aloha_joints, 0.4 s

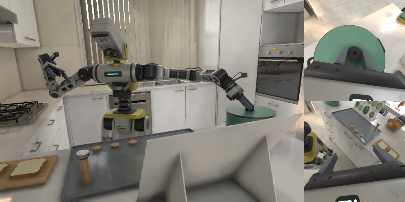R joints -9 62 59 135 -50 92 -47, 260 -256 308, 33 76 -56, 91 -11 40, 110. L joints 107 117 -100 93 -133 67 55, 238 768 158, 21 67 -71, 95 -30 0, 39. Torso joints 463. Base. Camera 1267 540 430, -94 -24 -23, -24 97 -4
[1.873, 2.043, -1.744, 1.631, -2.320, 1.174, 0.960, 0.36, -0.154, 1.079, 1.032, 2.354, -0.873, 1.600, -0.822, 1.00, 0.463, 0.000, 0.000, 0.000]

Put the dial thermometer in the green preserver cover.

[1.867, 2.048, -1.712, 1.652, -2.314, 1.204, 0.952, 0.51, -0.154, 1.078, 1.033, 2.353, -0.872, 1.601, -0.823, 1.00, 0.463, 0.000, 0.000, 0.000]
